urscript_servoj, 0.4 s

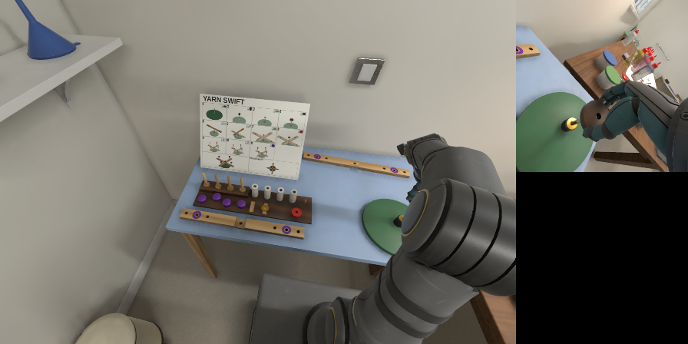R joints 3 10 -21 110 -39 50 87, 419 -238 179, 0 0 -100, 7 -100 0, 48, tips 13 7 105, 18 67 105, 3 68 105. Torso joints 515. Base. Camera 16 171 683, 64 11 -76, 17 -99 0
servoj([0.0441, 0.1772, -0.3588, 1.9122, -0.6857, 0.8794, 1.5143])
rq_move(102)
set_thumb([0.013, 0.007, 0.105])
set_index([0.018, 0.067, 0.105])
set_middle([0.003, 0.068, 0.105])
set_torso([0.515])
set_base([0.000, 0.000, 0.0000])

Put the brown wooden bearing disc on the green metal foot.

servoj([0.0550, 0.1778, -0.3662, 1.9107, -0.6854, 0.8684, 1.4989])
rq_move(148)
set_thumb([0.013, 0.020, 0.104])
set_index([0.017, 0.058, 0.104])
set_middle([0.003, 0.064, 0.104])
set_base([0.000, 0.000, 0.0001])
